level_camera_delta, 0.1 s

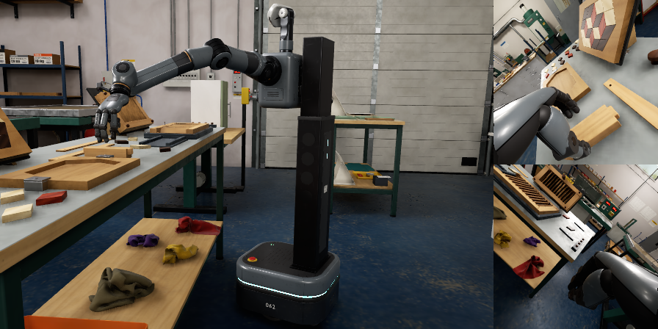R 101 55 2582, -1 100 0, -100 -1 -4, 0, tips 17 41 123, 24 52 125, 6 50 124, -13 41 61. L -429 133 1282, -1 100 0, 11 0 99, 56, tips 17 -10 124, 27 -83 125, 6 -83 124, -13 -41 66. Base. Camera 1051, 0 17 99, 100 -2 0

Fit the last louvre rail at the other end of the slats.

R500500500t500502499i500497499r500500500 L498511499500499500501t500500500i500500500m500500500r500500500 B500500500
